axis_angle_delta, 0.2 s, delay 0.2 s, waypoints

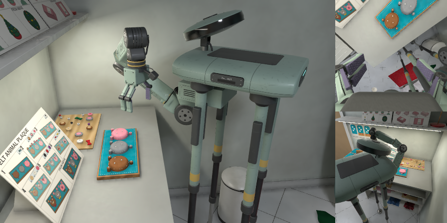R 266 328 343, 0 0 -100, 0 -100 0, 120. Base. Camera -307 1060 752, 47 -77 -43, -85 -52 1

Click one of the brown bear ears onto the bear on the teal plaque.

position: 6.0 -2.2 -3.0; rotation: -0.06 0.97 -0.23 0.1; gripper: 7.4
base: 0.0 0.0 0.0
